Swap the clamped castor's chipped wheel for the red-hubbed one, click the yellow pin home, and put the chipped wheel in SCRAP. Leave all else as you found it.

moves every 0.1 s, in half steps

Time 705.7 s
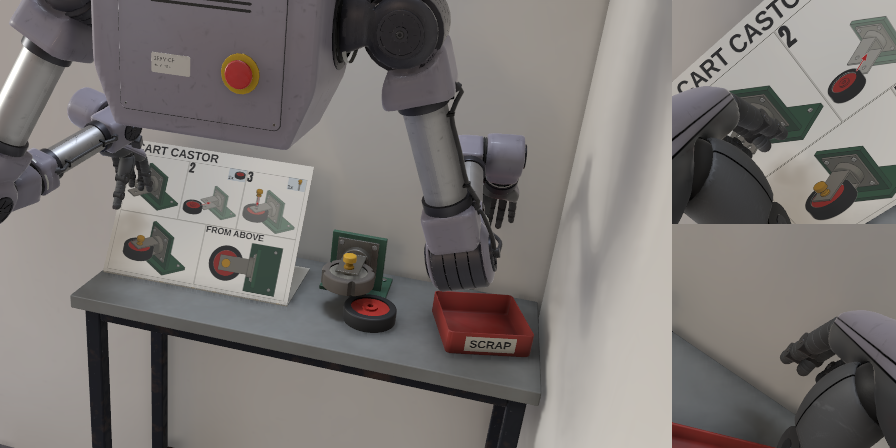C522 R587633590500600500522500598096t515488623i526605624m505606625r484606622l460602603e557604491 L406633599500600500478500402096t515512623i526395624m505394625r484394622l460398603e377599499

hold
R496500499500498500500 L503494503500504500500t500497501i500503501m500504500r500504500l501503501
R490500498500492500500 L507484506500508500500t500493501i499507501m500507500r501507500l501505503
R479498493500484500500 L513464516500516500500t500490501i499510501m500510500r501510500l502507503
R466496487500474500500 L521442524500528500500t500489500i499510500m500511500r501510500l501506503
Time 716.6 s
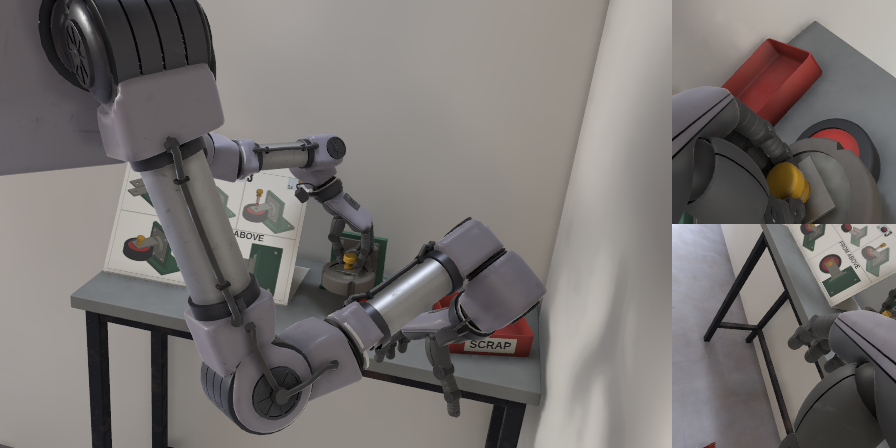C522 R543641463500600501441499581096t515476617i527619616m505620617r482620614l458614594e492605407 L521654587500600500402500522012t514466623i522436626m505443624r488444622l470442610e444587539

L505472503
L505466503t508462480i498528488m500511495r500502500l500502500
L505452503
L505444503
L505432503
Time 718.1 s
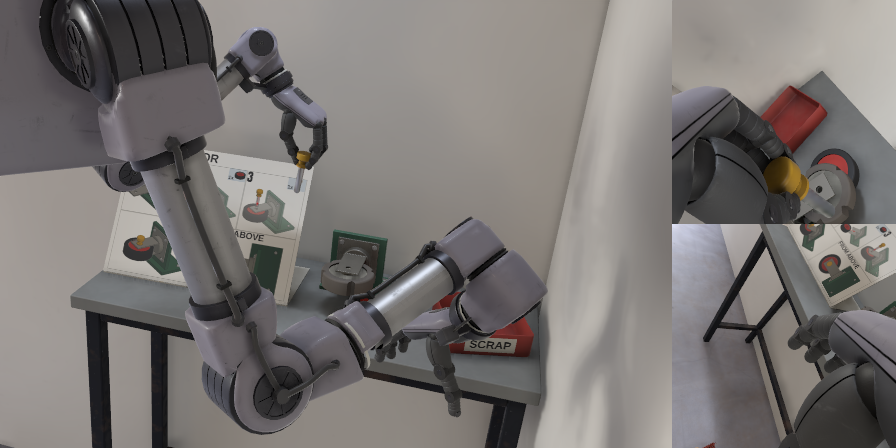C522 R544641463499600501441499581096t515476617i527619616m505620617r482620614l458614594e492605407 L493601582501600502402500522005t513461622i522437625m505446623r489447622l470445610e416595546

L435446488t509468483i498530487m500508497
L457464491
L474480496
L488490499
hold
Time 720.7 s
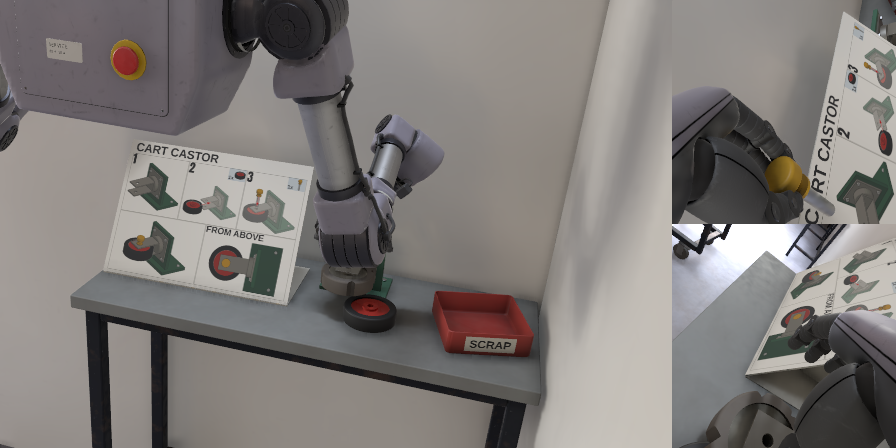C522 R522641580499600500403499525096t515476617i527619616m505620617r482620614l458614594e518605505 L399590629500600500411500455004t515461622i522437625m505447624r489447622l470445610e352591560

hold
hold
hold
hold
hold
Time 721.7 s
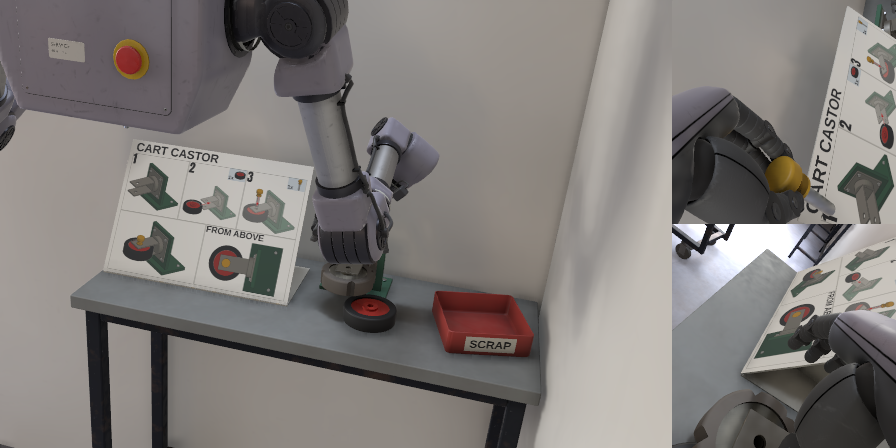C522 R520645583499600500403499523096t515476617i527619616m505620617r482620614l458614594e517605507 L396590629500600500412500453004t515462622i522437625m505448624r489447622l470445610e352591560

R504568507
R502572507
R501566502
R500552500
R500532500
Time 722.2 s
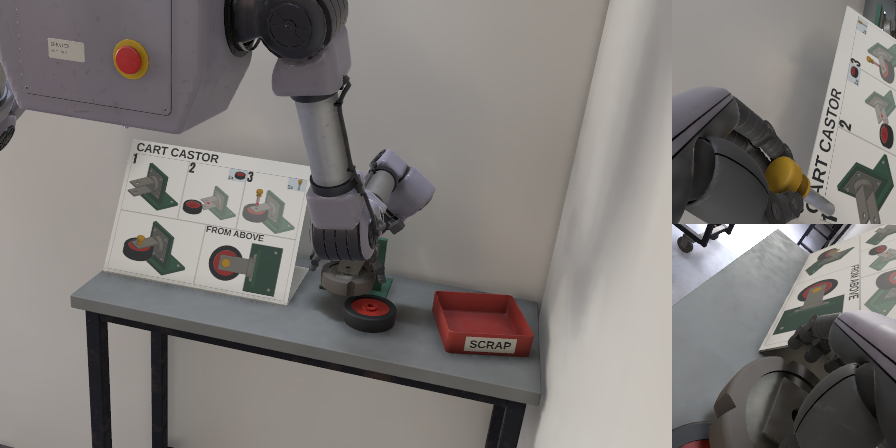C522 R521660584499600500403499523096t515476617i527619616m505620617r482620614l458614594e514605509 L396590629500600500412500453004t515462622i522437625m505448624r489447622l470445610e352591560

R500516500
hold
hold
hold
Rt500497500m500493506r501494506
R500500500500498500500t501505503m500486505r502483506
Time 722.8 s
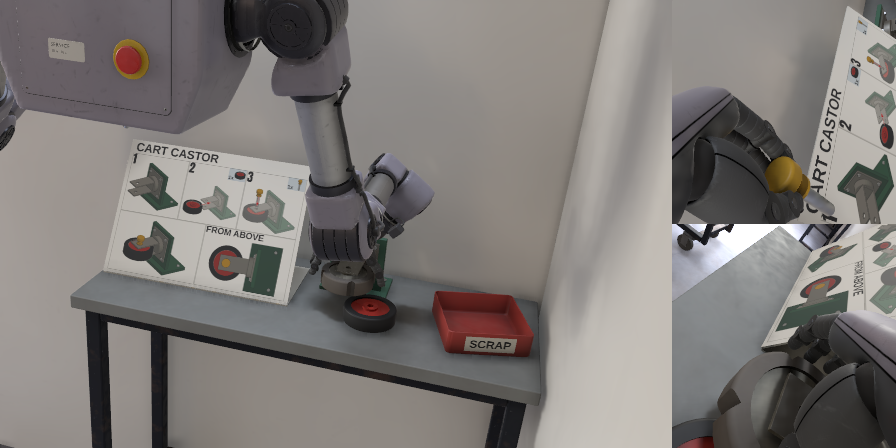C522 R521662584499600500403499522096t515478619i527619616m505617620r483618616l458614594e514605509 L396590629500600500412500453004t515462622i522437625m505448624r489447622l470445610e352591560

Rt502512506m500483504r502482506
Rt503520505m500484503r502482505
Rt503526505m500500502r501484503
Rt504541505m500488503r502483502
Rt502535505m500482501r502481502
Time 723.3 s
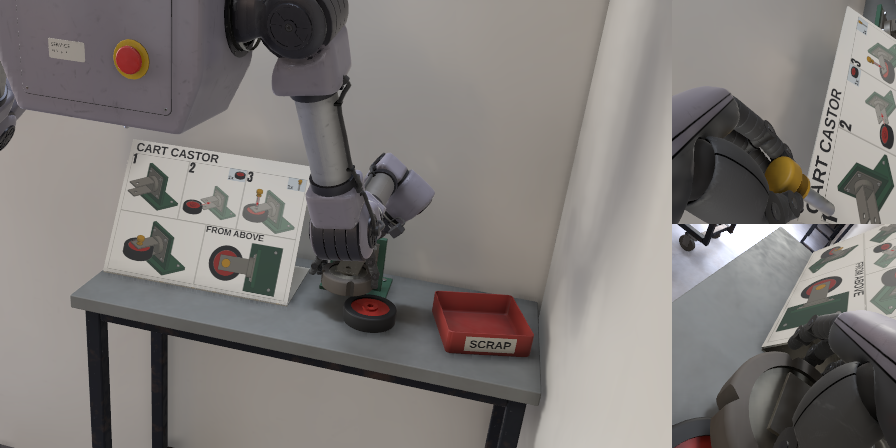C522 R521662584499600500402499522096t521491623i527619616m505609624r484603621l458614594e514605509 L396590629500600500412500453004t515462622i522437625m505448624r489447622l470445610e352591560

Rt499531504m500480501r502480502
Rt496529504
Rt494530504
Rr502481502 Lt507468484i497533484m500502499
Rr502481502
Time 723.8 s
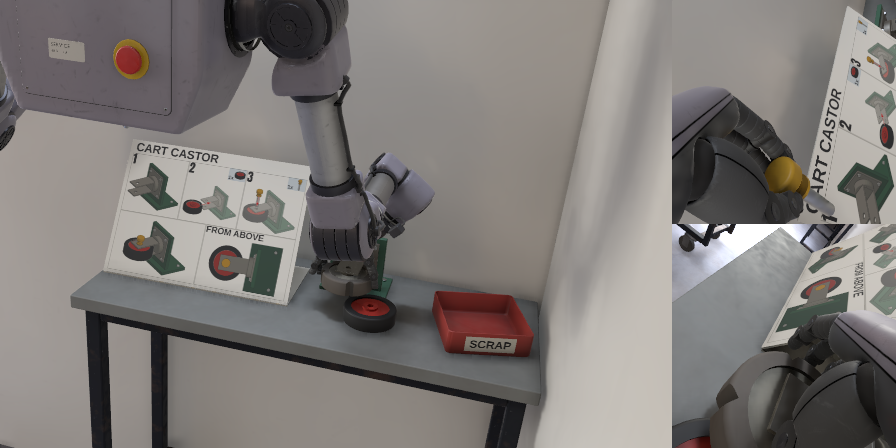C522 R521662584499600500402499522096t520489623i527619616m505608623r484603621l458614594e514605509 L396590629500600500412500453004t514462622i522437625m505447624r489447622l470445610e352591560

hold
R499500496
R497498489
R493498471
R490500456
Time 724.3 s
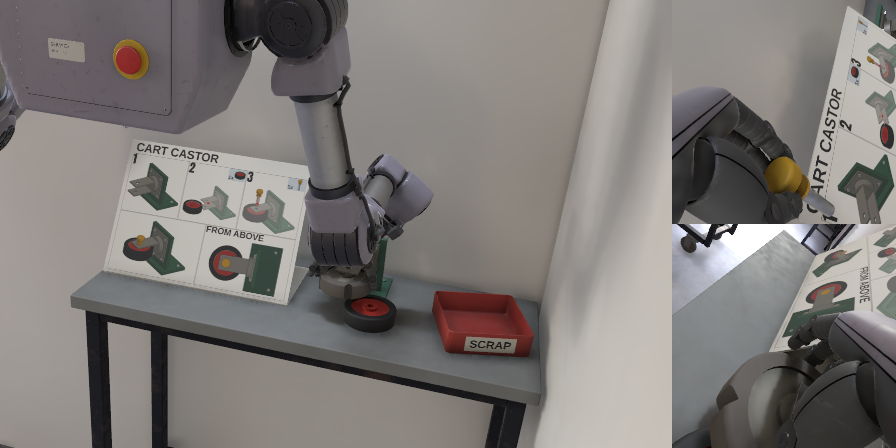C522 R520662580499600500402499522096t520489623i527619616m505608623r484603621l458614594e514606506 L396590629500600500412500453004t514462622i522437625m505447624r489447622l470445610e352591560

R486500439
R484498424
R485498420500502500500
R494496426500506500500
R515488442500518500500
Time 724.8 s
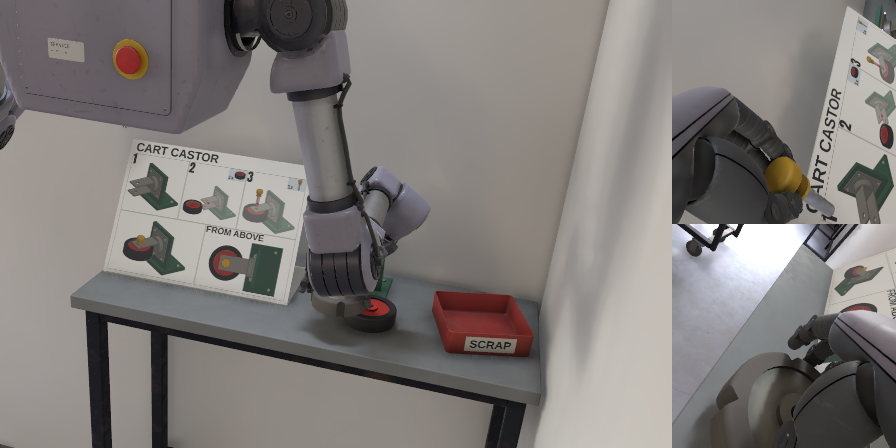C522 R517662560500600500403500525096t520490623i527619616m505608623r484603621l458614594e514607485 L396590629500600500412500453004t514462622i522437625m505447624r489447622l470445610e352591560

R541480461500532502500
R569472480500548502500
R588470495500560500500
R598474506500568500500
R599482514500574500500
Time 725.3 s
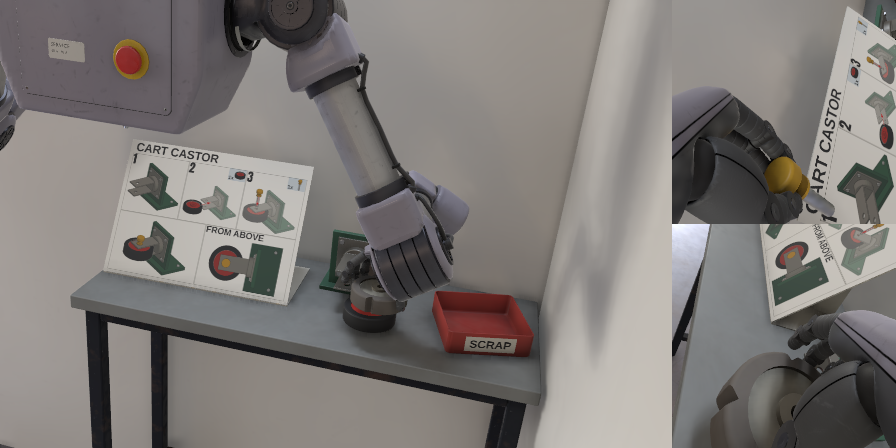C522 R537655557499600500428500570096t520490623i527619616m505608623r484603621l458614594e536595467 L396590629500600500412500453004t514462622i522437625m505447624r489447622l470445610e352591560

R599490523500576500500
R596496530502576500500
R595500534502576499500
R595500532500574498500
R593500531500574498500
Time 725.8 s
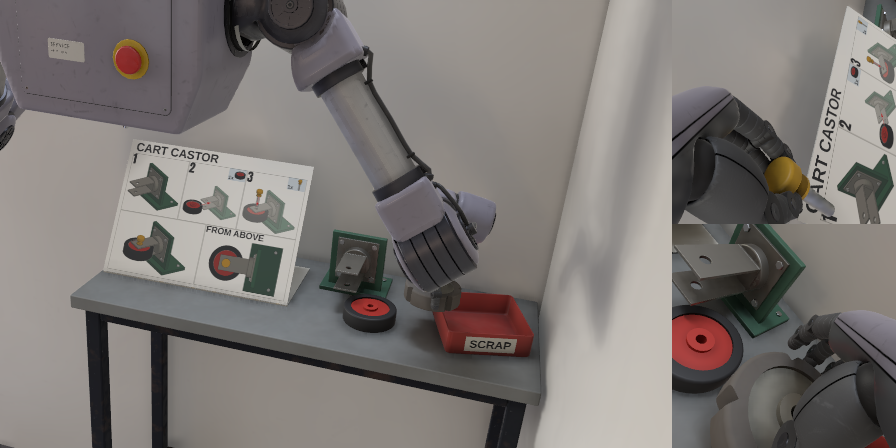C522 R563655565498600500490500599096t520490623i527619616m505608623r484603621l458614594e543590465 L396590629500600500412500453004t514462622i522437625m505447624r489447622l470445610e352591560

R591498533500572498500
R578498528499562496500
R566500525499554496500
R547500518500538498500
R526498511500522498500
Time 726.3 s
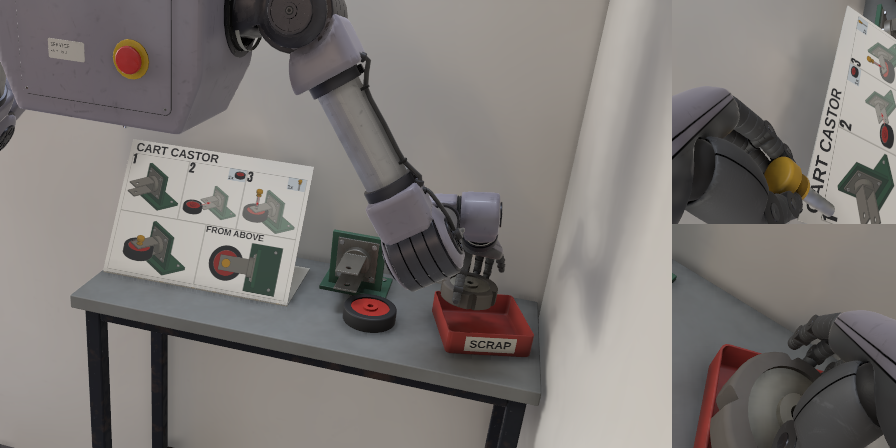C522 R578655570498600500535500594096t520490623i527619616m505608623r484603621l458614594e540595473 L396590629500600500412500453004t514462622i522437625m505447624r489447622l470445610e352591560

R514498503
R506500501500504498500
hold
hold
R507504504
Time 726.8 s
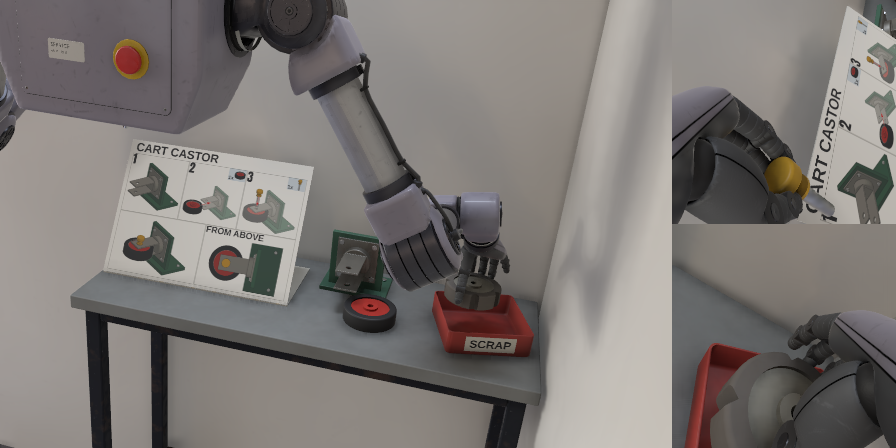C522 R580655571499600501539500592096t520490623i527619616m505608623r484603621l458614594e539595474 L396590629500600500412500453004t514462622i522437625m505447624r489447622l470445610e352591560

R516512504
R525526506
R533540508 Lt509469484i497532484m500501499
R525556506
R514564503
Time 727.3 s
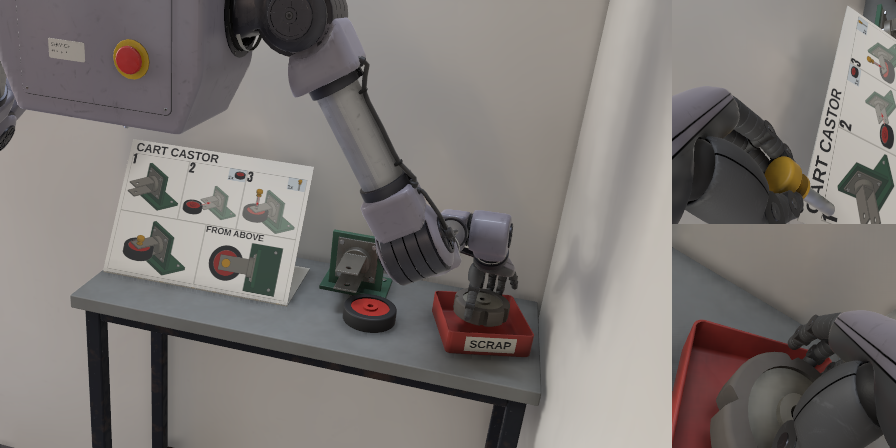C522 R587667572499600501539500592096t520490623i527619616m505608623r484603621l458614594e538597481 L396590629500600500412500453005t515462622i522437625m505447624r489447622l470445610e352591560

R502558500
R500544500
R502532500
R501522502
hold
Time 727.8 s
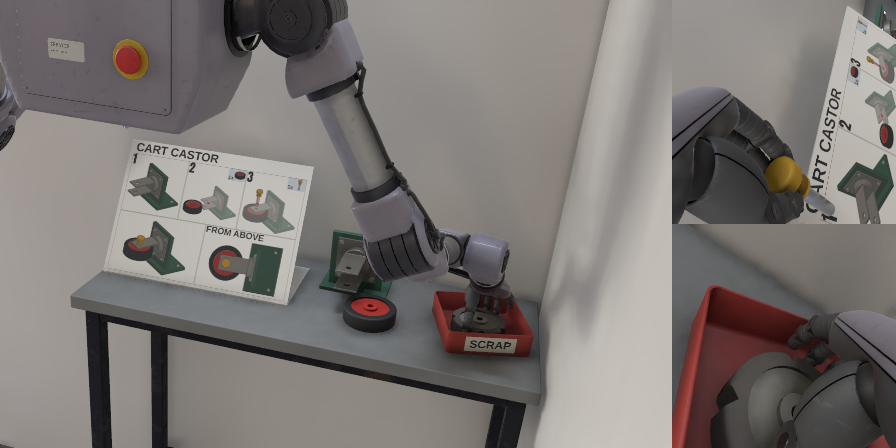C522 R587676573499600501539499592096t520489623i527619616m505608623r484603621l458614594e534600488 L396590629500600500412500453005t515462622i522437625m505447624r489447622l470445610e352591560

R500502498
R499504498498500500500
hold
hold
Rt496508502i500500501m500502500r500499501l500499501
R499504498t495485494i500501500r499506499l501497503
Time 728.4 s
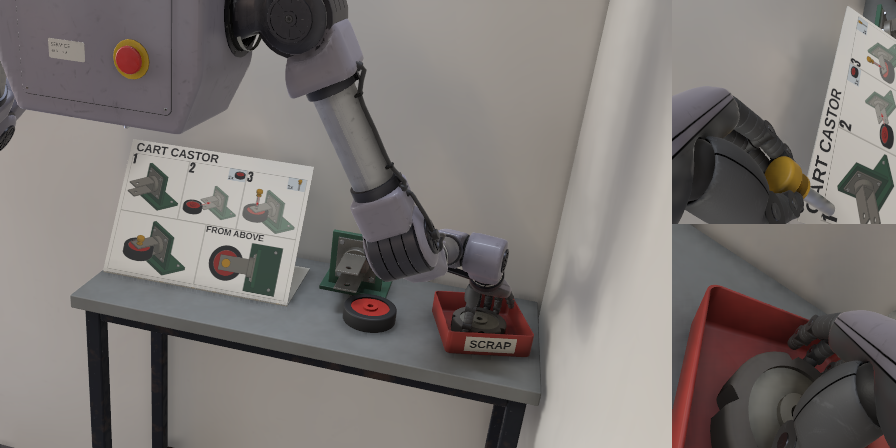C522 R587676573500600500539500592096t520489623i527619616m505608623r484603621l458614594e534600488 L396590629500600500412500453005t515462622i522437625m505447624r489447622l470445610e352591560

Rt495486493i500497502m500510495r499515493l501498502
R500498498t496486492m500509494r499514492
R500486500t499495497r499508495
R500470500t500499500m500501499r500501499
R500454500t500499500r500498501
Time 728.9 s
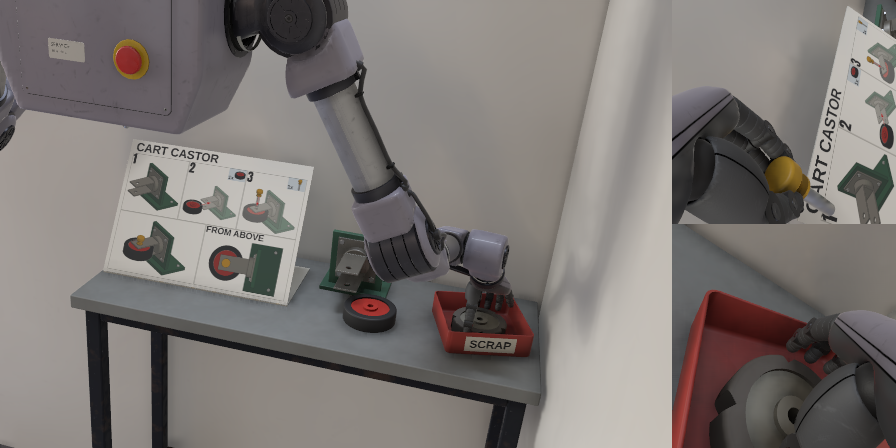C522 R587673573500600500539500592096t515477617i527616618m505619618r483618614l458612596e535599486 L396590629500600500412500453005t515462622i522437625m505447624r489447622l470445610e352591560

R498436500
R491428502m500499501
R472438503 Lt507469484m500501500
R449460506500502502500
R418484508500504502500
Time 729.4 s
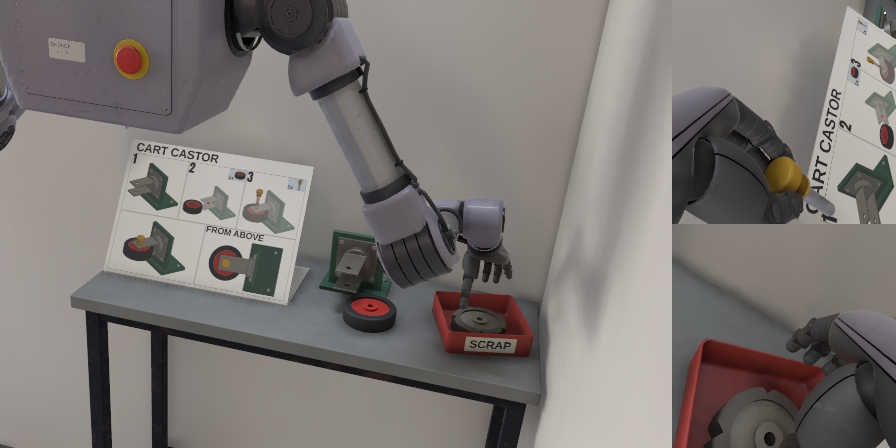C522 R581658573500600500540500592096t515477617i527616618m505617619r483617615l458612596e537597478 L396590629500600500412500453005t515462622i522437625m505446624r489447622l470445610e352591560

R394496513500504500500
R383502514500504500500
R379502515500506500500
R379502515500506502500
R383504514500504502500
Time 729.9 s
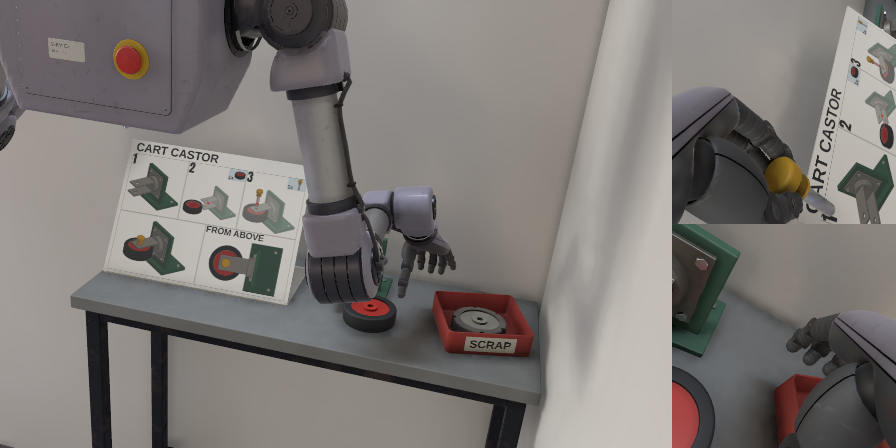C522 R551658577500600500544500590096t515477617i527616618m505617619r483617615l458612596e511608479 L396590629500600500412500453005t514462622i522437625m505446624r489447622l470445610e352591560

R400502512500504500500
R419500509
R447500505
R468502504
R485502502500502502500
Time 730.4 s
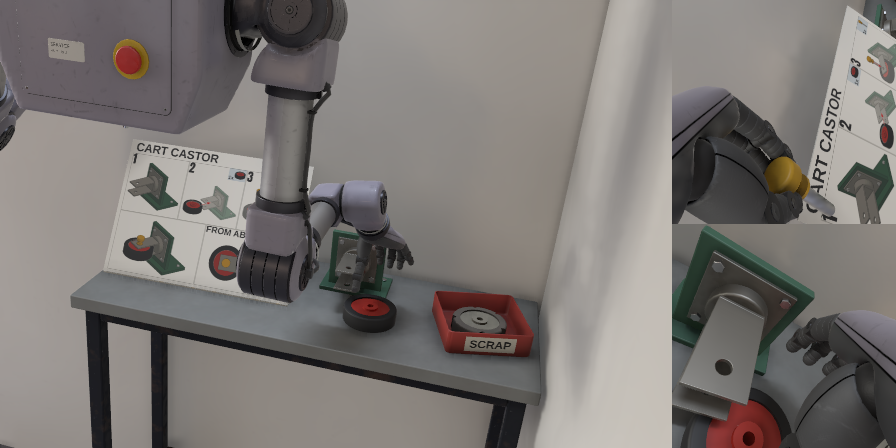C522 R532658579500600500546500589096t515477617i527616618m505617619r483617615l458612596e489610483 L396590629500600500412500453005t514462622i522437625m505446624r489447622l470445610e352591560

R496500501
R500500500500500500500
R500500500
R500502500t500498499i500502499m500502498r500502499l500502498
R500510500t500497499i500503498m500503498r500503498l499503498
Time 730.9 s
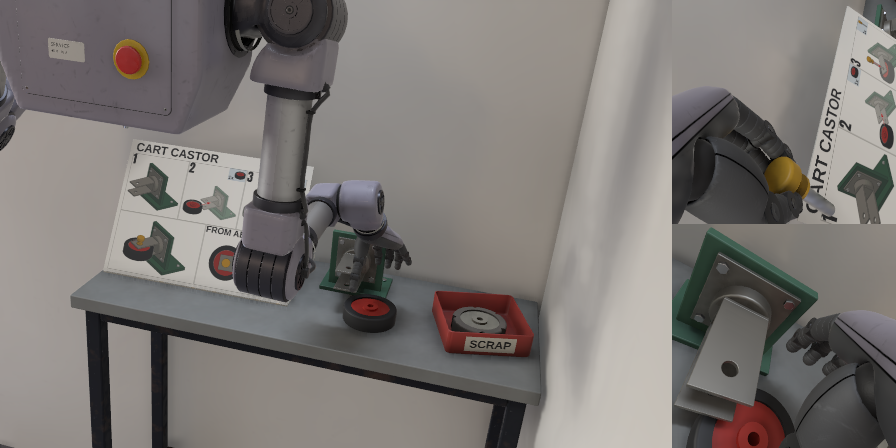C522 R531658579500600500547500588096t515477617i527616618m505617619r483617615l458612596e488610483 L396590629500600500412500453005t514462622i522437625m505446624r489447622l470445610e352591560

R500522500t500497499
R499544498
R500562498
R500566498
R500562500
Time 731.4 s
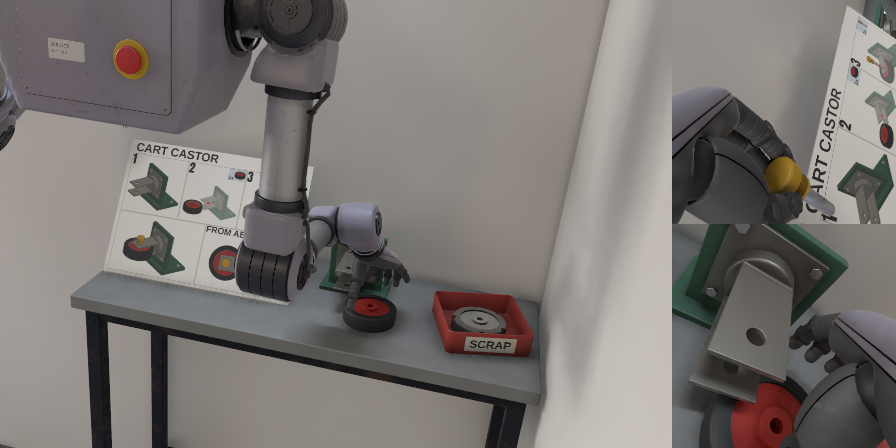C522 R531670578499600500547500589096t515474617i527619616m505620617r483620613l458614594e489610483 L396590629500600500412500453005t514462622i522437625m505446624r489447622l470445610e352591560

R500546500
R500532500
R500514500
hold
hold
Rt500498499m500493506r501494506
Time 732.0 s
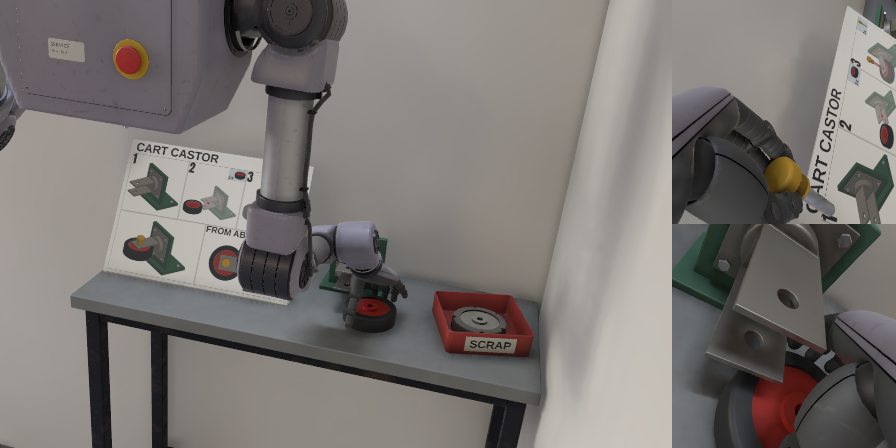C522 R531678578499600500547500588096t515474617i527619616m505620617r483620613l457614594e490610484 L396590629500600500412500453005t514462622i522437625m505446624r489447622l470445610e352591560

Rt501505503m500486505r502484506
Rt502514507m500482504r502482506
Rt502517506m500484503r502482505
Rt503526506m500501502r501485503
Rt505541506m500492503r501485503
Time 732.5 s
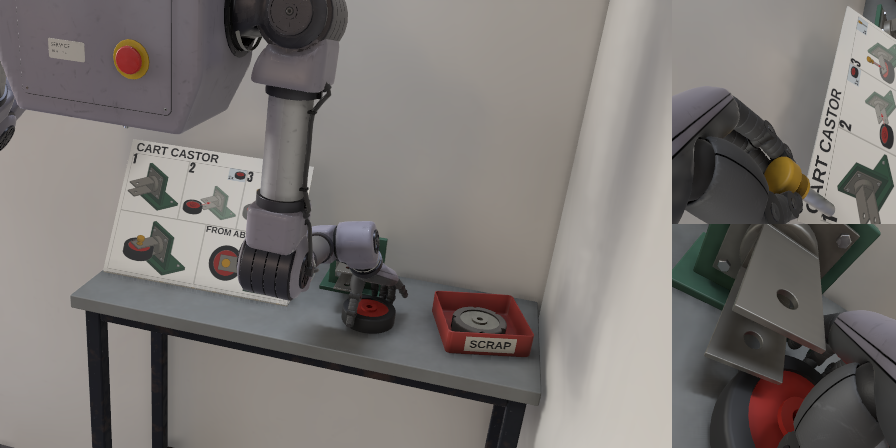C522 R531677579500600500547500588096t517486622i527619616m505606623r484601621l457614594e490610484 L396590629500600500412500453005t514462622i522437625m505446624r489447622l470445610e352591560

Rt503535506m500482501r502483502
Rt499528505m500479501r502480502
Rt495525504m500478501
Rt494527504
Rt493528504m500480501r502481502
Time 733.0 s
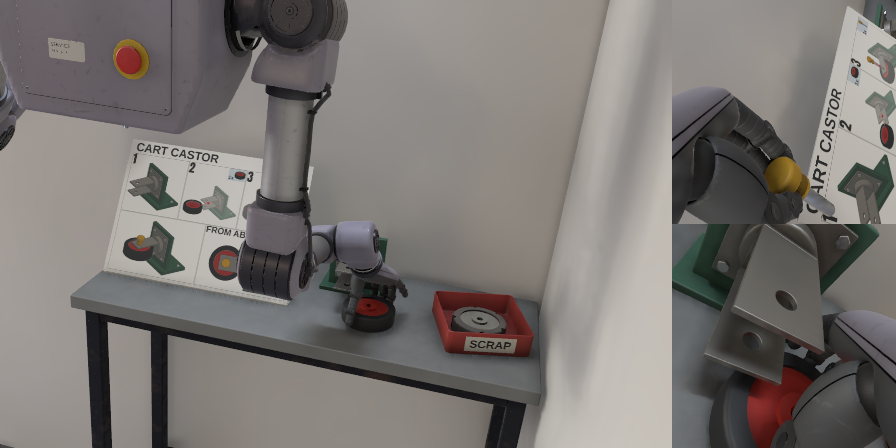C522 R531677579500600500547500588096t521489623i527619616m505608624r484602621l457614594e490610484 L396590629500600500412500453005t514462622i522437625m505446624r489447622l470445610e352591560

Rr503481502
R500500500
R500492500
R504484499
R524484496
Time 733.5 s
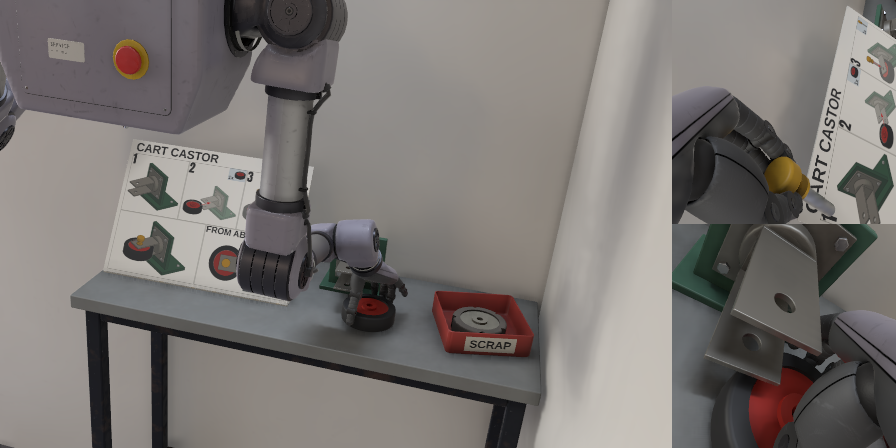C522 R531676578499600500547500588096t518489623i527619616m505608624r484603621l457614594e490610484 L396590629500600500412500453005t514462622i522437625m505446624r489447622l470445610e352591560

R543490492
R549486492
R541478494
R524456496
R511436497
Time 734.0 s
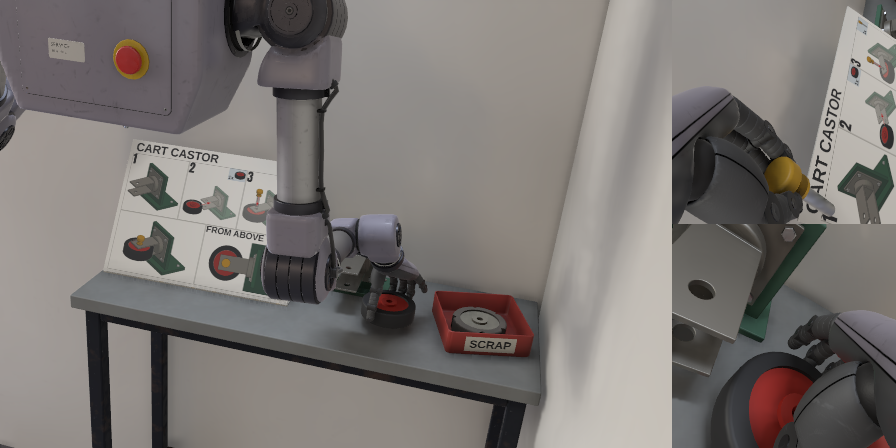C522 R541672576499600500547500588096t518489623i527619616m505608624r484603621l457614594e499609481 L396590629500600500412500453005t514462622i522437625m505446624r489447622l470445610e352591560

R505426497
R500426494500496500500
R490446475500488500500
R478468455500480500500
R464488431498468500500
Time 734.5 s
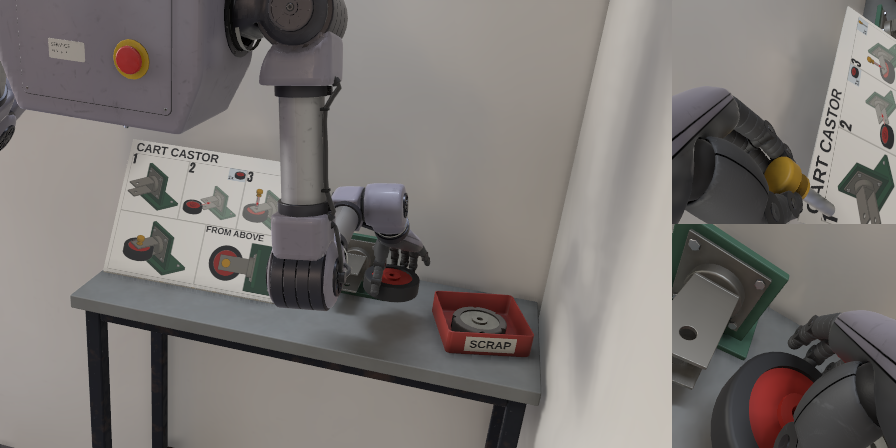C522 R539655571500600501539500592096t518489623i527619616m505608624r484603621l457614594e501608472 L396590629500600500412500453005t514462622i522437625m505446624r489447622l470445610e352591560

R456496419500460500500
R455500423500452500500
R460504438500446502500
R467506467500442502500
R476506490500440502500
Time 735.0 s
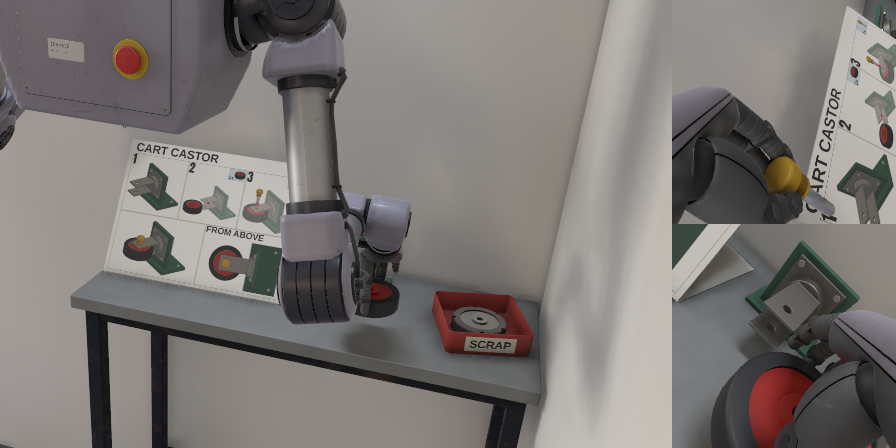C522 R528656554500600500495500600096t518489623i527619616m505608624r484603621l457614594e507601453 L396590629500600500412500453005t514462622i522437625m505446624r489447622l470445610e352591560

R481506503501440502500
R482508508501438502500
R484510508500438500500
R483508510500440500500
R483506510500440502500
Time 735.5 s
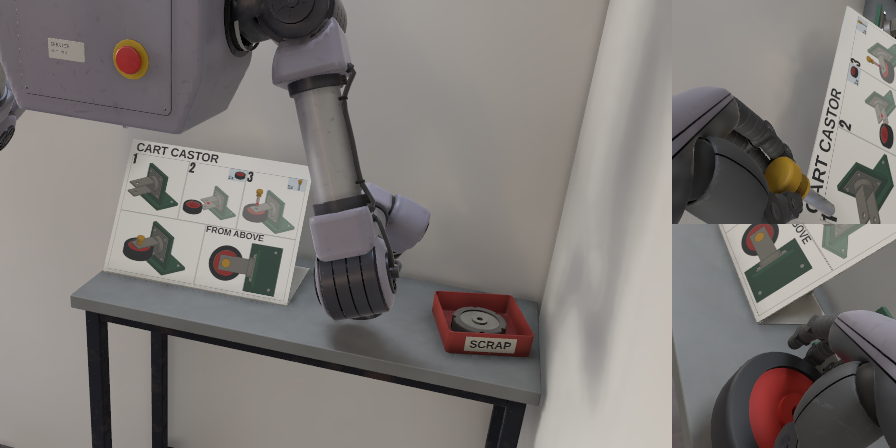C522 R523658555500600500447500585096t518489623i527619616m505608624r484603621l457614594e518601459 L396590629500600500412500453005t514462622i522437625m505446624r489447622l470445610e352591560

R483508510500440502500
R483508510500440502500
R481508510500442502500
R484506508502446500500
R487506511502454500500
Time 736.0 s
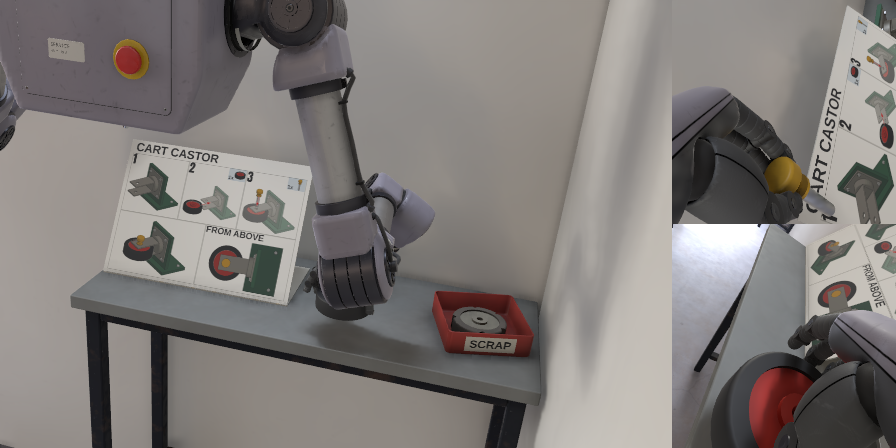C522 R518661557500600500411500545096t518489623i527619616m505608624r484603621l457614594e518605474 L396590629500600500412500453005t514462622i522437625m505446624r489447622l470445610e352591560

R491504520500466500500
R493500529498478500500
R497498530498488500500
R500498527
R500498515
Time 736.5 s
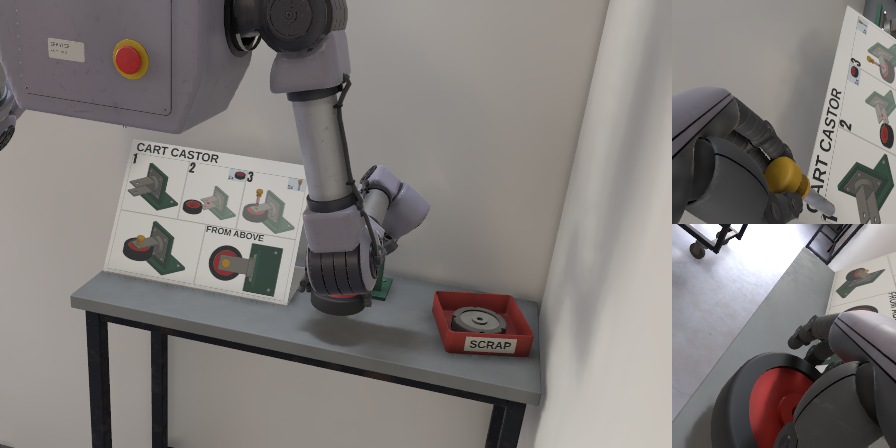C522 R516662563500600500403500522096t518489623i527619616m505608624r484603621l457614594e514608486 L396590629500600500412500453005t514462622i522437625m505446624r489447622l470445610e352591560

R500498506
R500498500500500500500
hold
hold
R501500504501500502500
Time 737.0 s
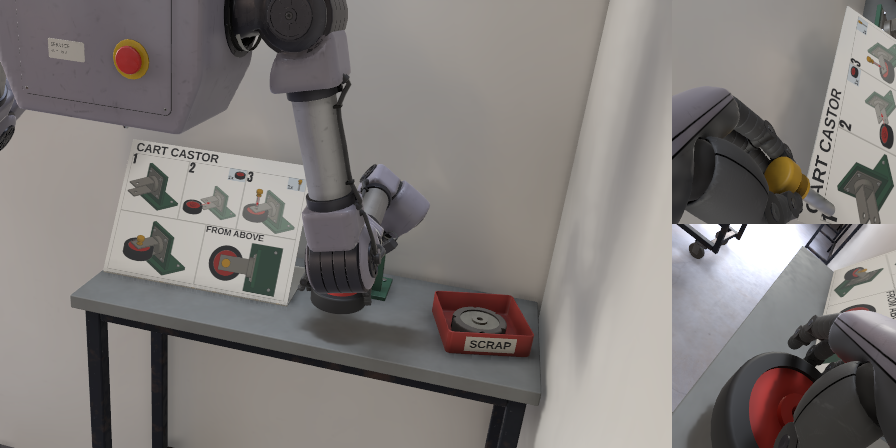C522 R516662564500600500403500522096t518489623i527619616m505608624r484603621l457614594e514608487 L396590629500600500412500453005t514462622i522437625m505446624r489447622l470445610e352591560

R500500508
R501498513
R501498513
R503498511
R503498511
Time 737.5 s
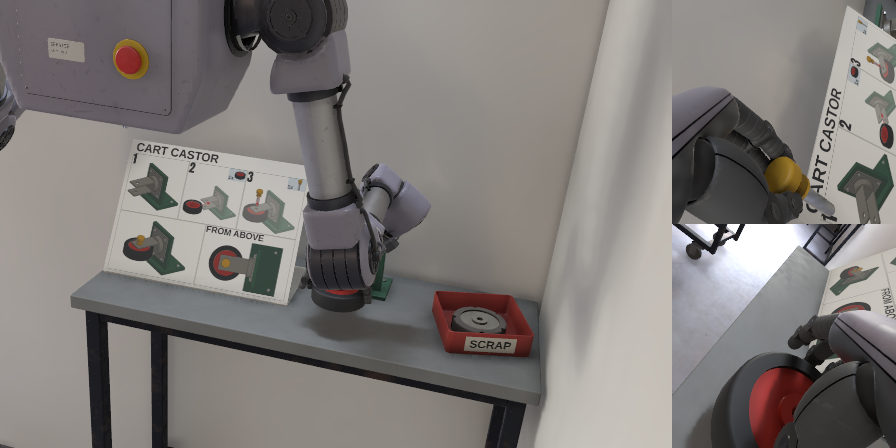C522 R517662566498600500403498522096t518489623i527619616m505608624r484603621l457614594e514608490 L396590629500600500412500453005t514462622i522437625m505446624r489447622l470445610e352591560

R503498511
R503498513
R503496513
R503496511
R501498511
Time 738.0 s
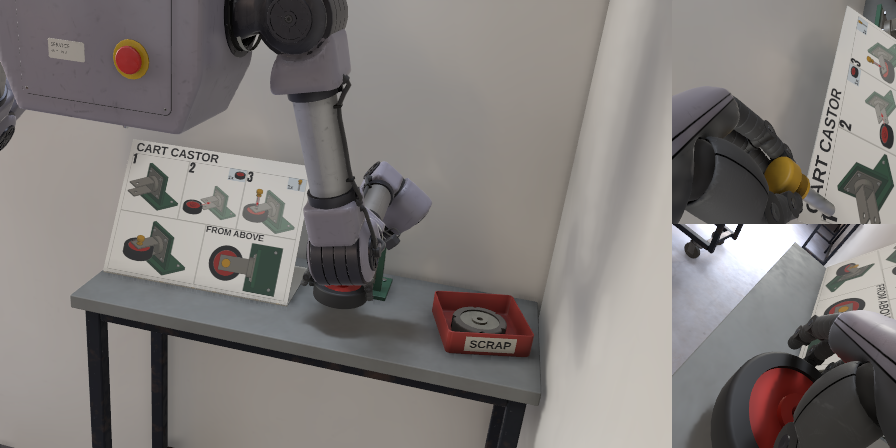C522 R517662570498600500403498522096t518489623i527619616m505608624r484603621l457614594e514608493 L396590629500600500412500453005t514462622i522437625m505446624r489447622l470445610e352591560

R501498511
R503498513
R503498511
R503498511
R501498511
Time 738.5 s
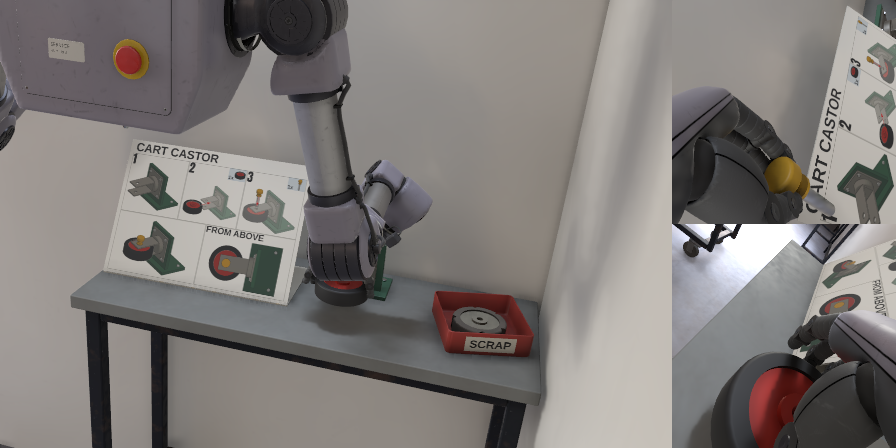C522 R518662572498600500403498522096t518489623i527619616m505608624r484603621l457614594e514607496 L396590629500600500412500453005t514462622i522437625m505446624r489447622l470445610e352591560

R503496513
R503496511
R504498509
R502498509
hold
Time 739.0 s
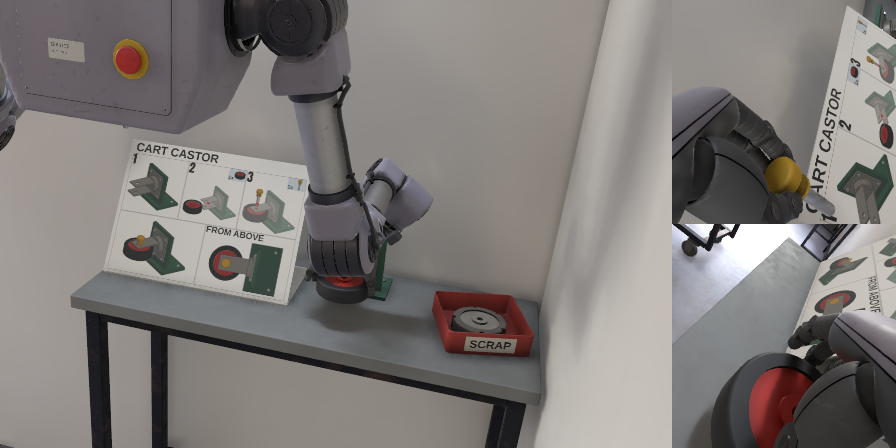C522 R519662575498600500403498522096t518489623i527619616m505608624r484603621l457614594e514607499 L396590629500600500412500453005t514462622i522437625m505446624r489447622l470445610e352591560

R501496504
R501498504
R502500507
R502500509
R502496509
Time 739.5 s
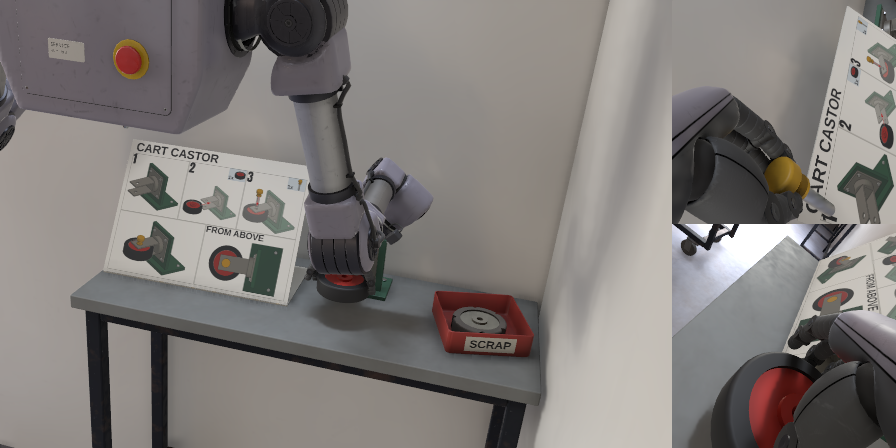C522 R519662577498600500403498522096t518489623i527619616m505608624r484603621l457614594e514607501 L396590629500600500412500453005t514462622i522437625m505446624r489447622l470445610e352591560

R501496504
R502498500
hold
hold
R502498509
R504498517
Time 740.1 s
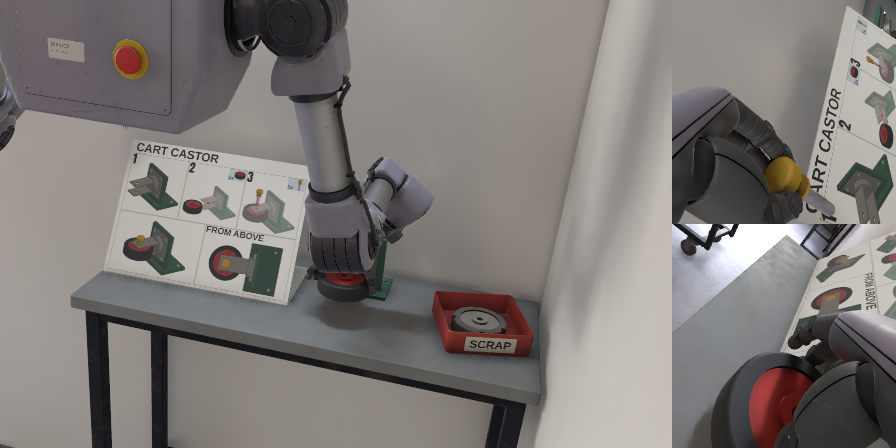C522 R519662578498600500403498522096t518489623i527619616m505608624r484603621l457614594e514607502 L396590629500600500412500453005t514462622i522437625m505446624r489447622l470445610e352591560

R504496526
R505496528
R504498524
R505498520 Li497531485m500501500
R503498513
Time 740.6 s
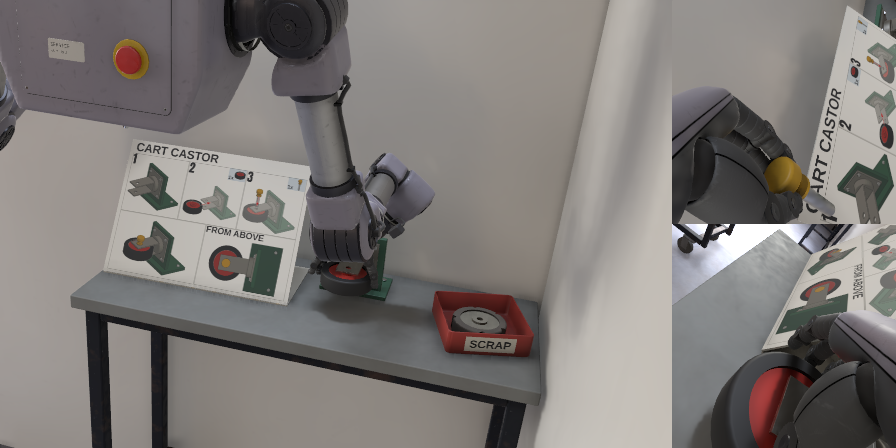C522 R521662584498600500403498522096t518489623i527619616m505608624r484603621l457614594e514605509 L396590629500600500412500453005t514462622i522437625m505446624r489447622l470445610e352591560

R502498507
hold
hold
R500500502t497521504m500485501r501486502
Rt499507502m500495501r500495501
Rt500499500m500501500r500501500
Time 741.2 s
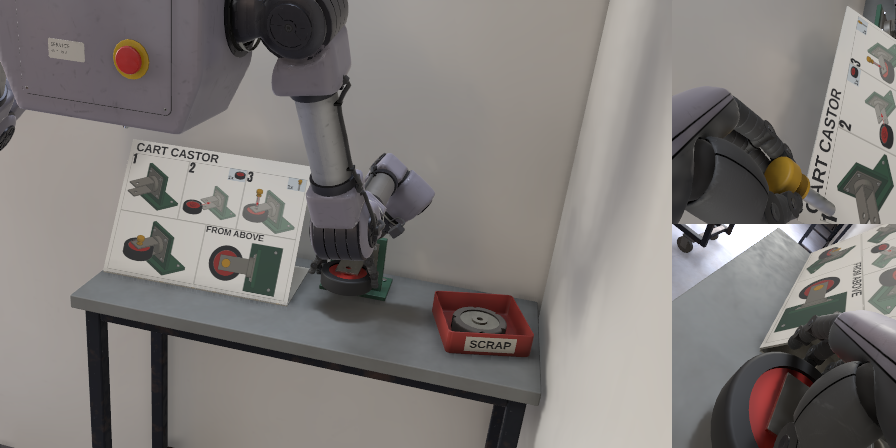C522 R521662584498600500403498522096t518488623i527619616m505608624r484603621l457614594e514605510 L396590629500600500412500453005t514462622i522437625m505446625r489447622l470445610e352591560

R500494500i500501499l500501499
R500486500m500501499
R502472500t500501500i500500501l500500501
R502458499i500498501
R500446498i500497502m500499500l501498502
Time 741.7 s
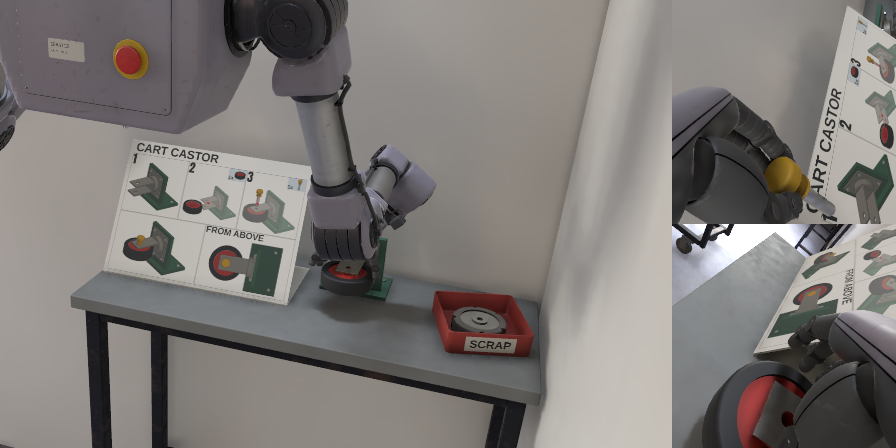C522 R521658585499600501403499522096t518487623i528620616m505610623r484604621l457615593e515605509 L396590629500600500412500453005t514462622i522437625m505446625r489447622l470445610e352591560

R500440500t499496498m500502498r500502500
R500450500498500500500t498493497m500507496r499505499
R500462500t498491496m500509495r499508497
R500482500t498492497r499510495
R500494500500500500500t499495498r499509494
